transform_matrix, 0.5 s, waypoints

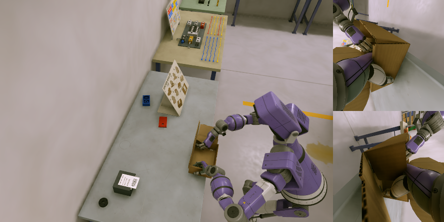R 544 -40 802, 70 14 -70, -21 98 -1, 0, tips 15 40 125, 20 54 126, 4 52 125, -12 50 120. L 494 179 810, 67 27 -69, -18 96 21, 4, tips 18 -43 124, 20 -62 123, 4 -61 123, -12 -62 121. Base. Camera 327 1020 2202, 30 -64 -71, -90 -44 2
right matrix: -0.687 -0.206 0.697 0.544 -0.151 0.979 0.140 -0.040 -0.711 -0.009 -0.703 0.802; gripper: 0.000; thumb: 0.015 0.040 0.125; index: 0.020 0.054 0.126; middle: 0.004 0.052 0.125; ring: -0.012 0.050 0.120
left matrix: -0.721 -0.175 0.671 0.494 0.021 0.961 0.274 0.179 -0.693 0.212 -0.689 0.810; gripper: 0.004; thumb: 0.018 -0.043 0.124; index: 0.020 -0.062 0.123; middle: 0.004 -0.061 0.123; ring: -0.012 -0.062 0.121
base: 0.000 0.000 0.000

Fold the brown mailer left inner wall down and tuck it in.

right matrix: -0.679 -0.211 0.703 0.544 -0.153 0.977 0.146 -0.039 -0.718 -0.008 -0.696 0.798; thumb: 0.015 0.057 0.118; index: 0.020 0.043 0.122; middle: 0.004 0.050 0.124; ring: -0.012 0.050 0.121
left matrix: -0.657 -0.169 0.734 0.491 0.010 0.972 0.233 0.177 -0.754 0.161 -0.637 0.800; gripper: 0.000; thumb: 0.017 -0.063 0.116; index: 0.021 -0.060 0.123; ring: -0.012 -0.061 0.121
base: 0.000 0.000 0.001
